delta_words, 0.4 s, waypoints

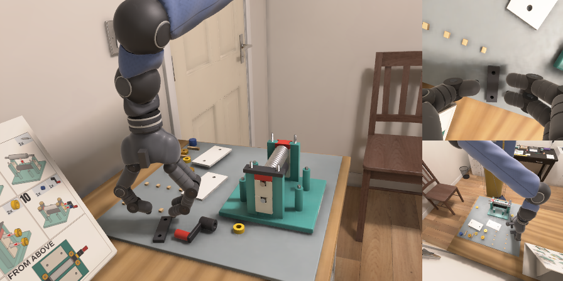R -132 384 578, 1 100 0, 99 -1 -10, 36, tips 0 -30 158, 15 29 160, -15 29 160. Camera 429, -3 38 92, 100 8 0

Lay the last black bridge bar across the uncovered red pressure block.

R right 1 down 6 tipleft 1 open 1t500500500i500499500m500499500
